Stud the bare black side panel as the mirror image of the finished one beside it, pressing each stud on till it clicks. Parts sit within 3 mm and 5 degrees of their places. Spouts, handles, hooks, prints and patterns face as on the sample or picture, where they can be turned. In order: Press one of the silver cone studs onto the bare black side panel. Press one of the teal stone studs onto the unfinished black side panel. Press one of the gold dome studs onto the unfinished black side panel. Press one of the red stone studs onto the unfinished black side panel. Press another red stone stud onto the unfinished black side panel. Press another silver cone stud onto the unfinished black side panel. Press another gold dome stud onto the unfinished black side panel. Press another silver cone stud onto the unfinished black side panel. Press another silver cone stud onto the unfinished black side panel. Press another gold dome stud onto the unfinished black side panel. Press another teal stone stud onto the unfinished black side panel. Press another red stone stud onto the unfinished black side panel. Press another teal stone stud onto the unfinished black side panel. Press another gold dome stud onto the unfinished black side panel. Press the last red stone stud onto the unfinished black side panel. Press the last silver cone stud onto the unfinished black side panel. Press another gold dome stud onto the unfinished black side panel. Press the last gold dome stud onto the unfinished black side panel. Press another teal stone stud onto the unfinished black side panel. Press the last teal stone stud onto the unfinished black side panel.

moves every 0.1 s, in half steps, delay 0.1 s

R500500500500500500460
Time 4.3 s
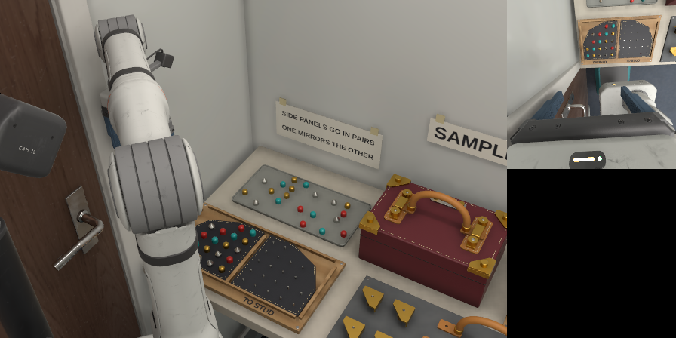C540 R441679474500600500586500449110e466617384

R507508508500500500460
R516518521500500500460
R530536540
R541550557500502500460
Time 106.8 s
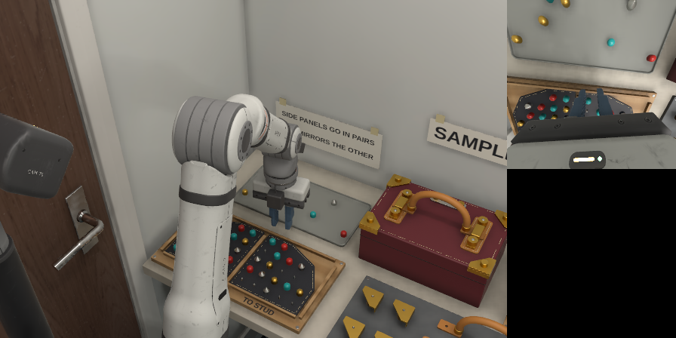C540 R503749498500600500594500466020e479634428

R518502603502466499500
R517504602503466500500
R516508595501470502500
R515516585500472500500
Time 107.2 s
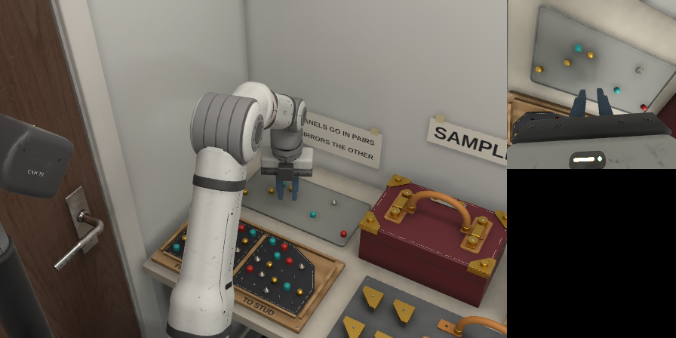C540 R507750520500600500600500491020e483643444

R510520557502478499500
R506522532502486499500
R504512510
R501504504
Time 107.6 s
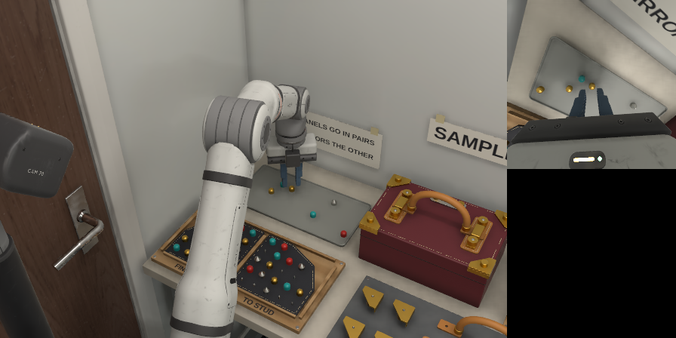C540 R510754533500600499600500507020e485652454

hold
R499500498
R499502498
R500512497
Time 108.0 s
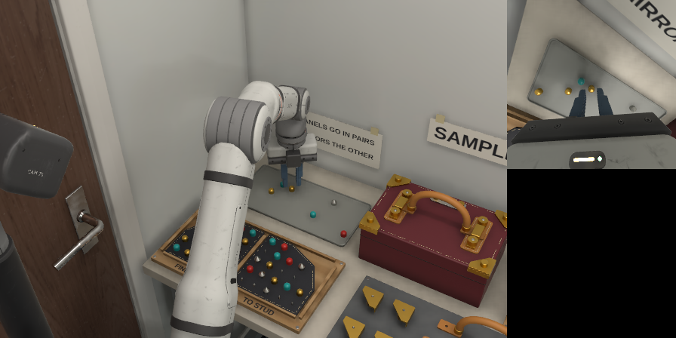C540 R510754533500600500600500507020e485652454

R502524499
R502524499
R500516500
R500506500
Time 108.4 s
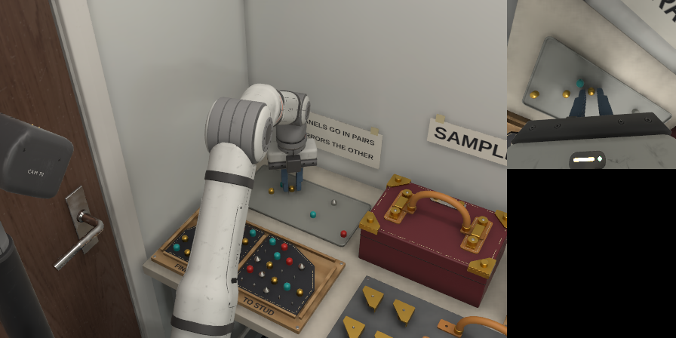C540 R510758533500600500600500507020e485653456

hold
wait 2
R500500500500500500480
hold
hold
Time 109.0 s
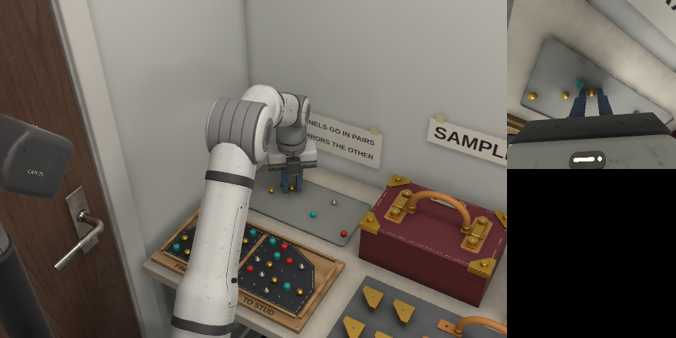C540 R510759533500600500600500507020e486654456

hold
hold
hold
R499486498500498500500
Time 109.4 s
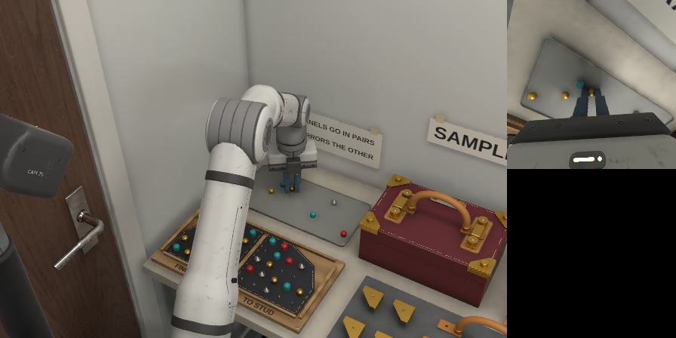C540 R510759533500600500600500507012e486654456

R500466497500496500500
R499450477500488500500
R493448443500478500500
R491458413500470500500
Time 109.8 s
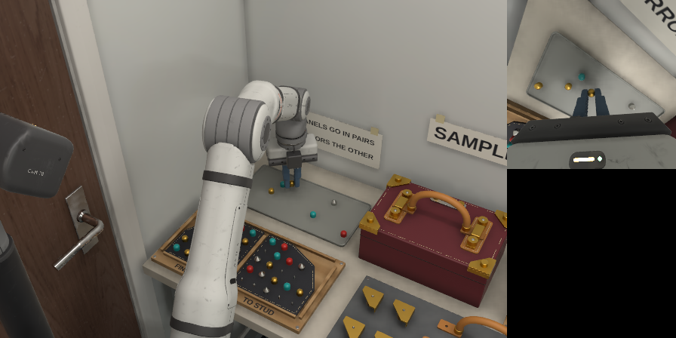C540 R510752530500600500599500514012e485651453

R489478396500466500500
R488494391500466500500
R486500390498466501500
R488498389498466501500
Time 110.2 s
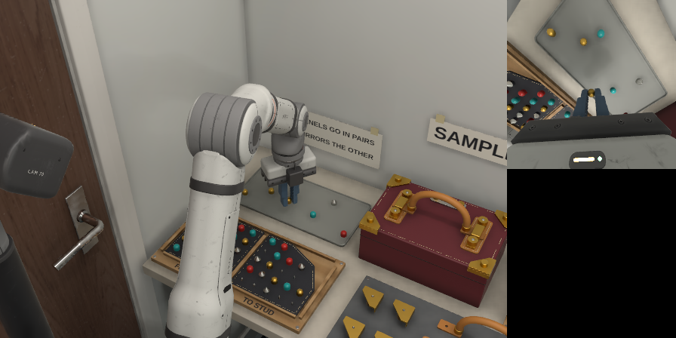C540 R507748508500600501593499537012e481638437

R488500389500466500500
R488500389499468498500
R488500389499468498500
R488500391498466501500
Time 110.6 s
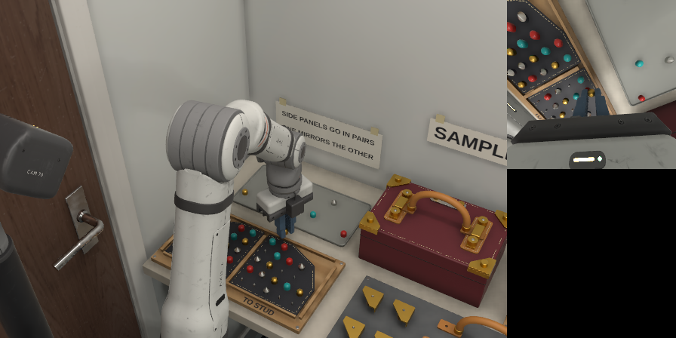C540 R504748485500600501581499559012e477630420

R488500391498466501500
R489500393499468498500
R489502399499470498500
R490504416498474501500
